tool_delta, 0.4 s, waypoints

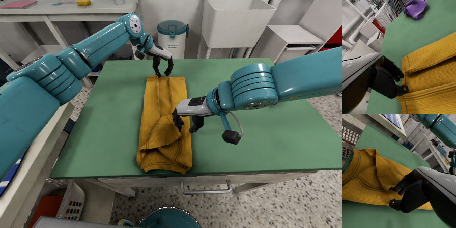R 48 358 220, -1 100 0, -88 -1 48, 22, tips 15 28 124, 21 66 125, 4 66 125. L -35 362 505, -1 100 -1, -90 -1 -43, 21, tips 15 -29 124, 21 -65 126, 4 -64 125. Base. Head 6 53. Camera 1218, 0 80 61, 100 0 0

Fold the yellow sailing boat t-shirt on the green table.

R490456432501499529499t500499500i500501500m500501500 L499557429501500447501t501501500i500500500m500500500 B499500501 E500500
